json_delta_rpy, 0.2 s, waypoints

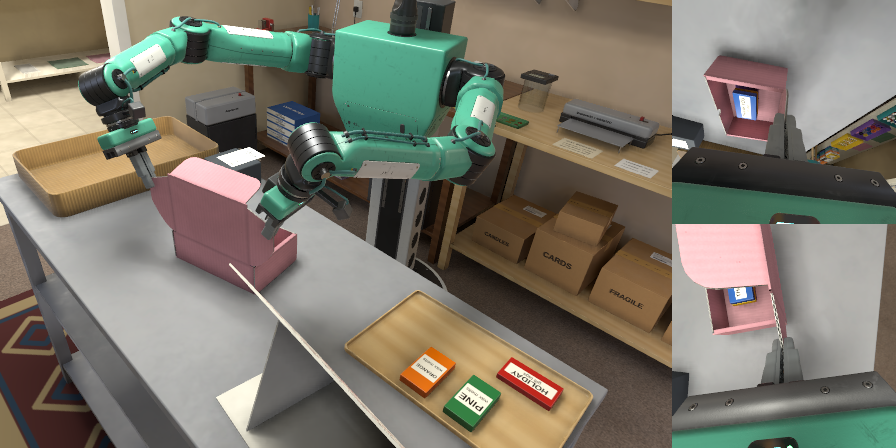R 768 -242 1001, 1 44 -90, 100 -4 -1, 2. L 779 73 1001, -2 -44 -90, 100 -3 -1, 2. Base. Camera 1412 531 1528, -75 -38 -55, -49 87 6

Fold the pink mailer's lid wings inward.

{"right": {"position": {"x": 0.2, "y": 0.3, "z": -0.9}, "rotation": {"roll": 0.1, "pitch": 0.3, "yaw": -0.2}, "grip": 0.00}, "left": {"position": {"x": 1.0, "y": -0.2, "z": 0.0}, "rotation": {"roll": 0.0, "pitch": -0.1, "yaw": 1.0}, "grip": 0.00}}
